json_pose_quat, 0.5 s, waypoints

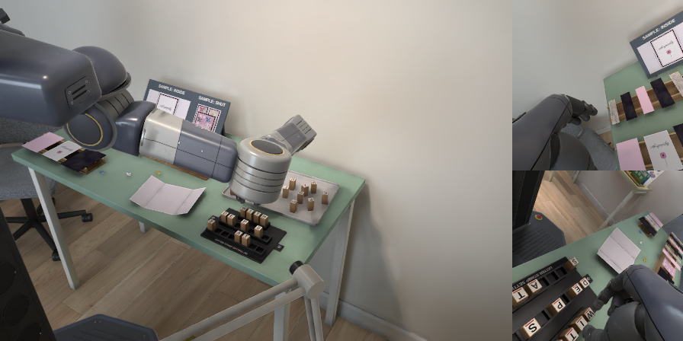R 355 -396 77, 0 0 -100, -9 100 0, 11, tips 15 28 124, 15 65 125, 6 43 74, -10 40 66, -22 39 60. L 455 329 321, 0 0 -100, -100 0 0, 96, tips 15 12 123, 21 -106 124, 4 -106 125, -13 -107 122, -28 -104 102. Base. Camera -504 -684 801, 78 25 -57, 30 -95 0
{"right": {"position": [0.355, -0.396, 0.077], "rotation": [0.001, -0.044, 0.999, 0.001], "gripper": 0.011, "thumb": [0.015, 0.028, 0.124], "index": [0.015, 0.065, 0.125], "middle": [0.006, 0.043, 0.074], "ring": [-0.010, 0.040, 0.066], "little": [-0.022, 0.039, 0.060]}, "left": {"position": [0.455, 0.329, 0.321], "rotation": [0.001, 0.707, -0.707, 0.000], "gripper": 0.096, "thumb": [0.015, 0.012, 0.123], "index": [0.021, -0.106, 0.124], "middle": [0.004, -0.106, 0.125], "ring": [-0.013, -0.107, 0.122], "little": [-0.028, -0.104, 0.102]}, "base": [0.000, 0.000, 0.000]}

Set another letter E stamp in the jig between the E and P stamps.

{"right": {"position": [0.432, -0.396, 0.069], "rotation": [-0.002, -0.352, 0.936, 0.000], "middle": [0.006, 0.044, 0.074]}}
